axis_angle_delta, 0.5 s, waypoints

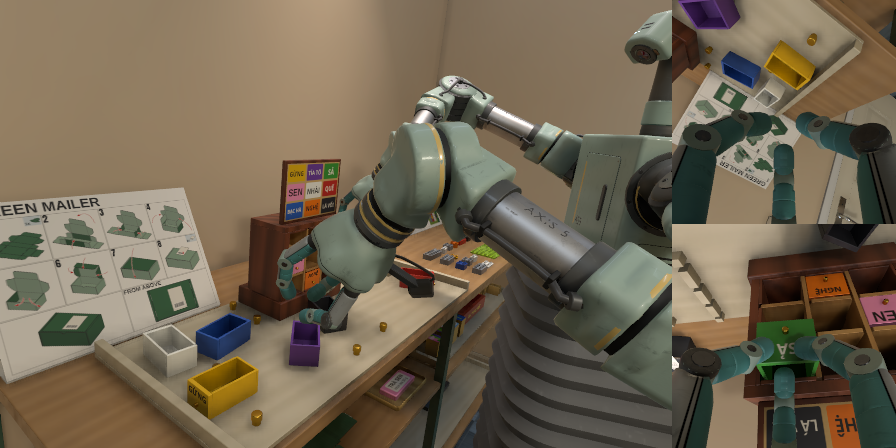R 575 -110 210, 49 -21 -85, 77 55 31, 21, tips 0 -18 147, 16 9 147, -16 10 146. L 522 382 240, 55 -31 -77, -45 67 -59, 24, tips 0 20 147, 17 -10 147, -17 -10 147. Base. Camera 388 837 456, 22 -95 -24, -97 -24 9

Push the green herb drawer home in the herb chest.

right position: -2.3 1.1 -1.2; rotation: -0.52 -0.84 0.17 21.2; gripper: 2.1; thumb: 0.0 0.0 0.0; index: 0.0 -0.1 -0.1; middle: 0.0 0.0 0.0
left position: 0.0 0.0 0.0; gripper: 2.3; thumb: 0.0 0.0 -0.1; index: -0.1 -0.1 0.0; middle: 0.0 0.0 0.0
base: 0.0 0.0 0.0
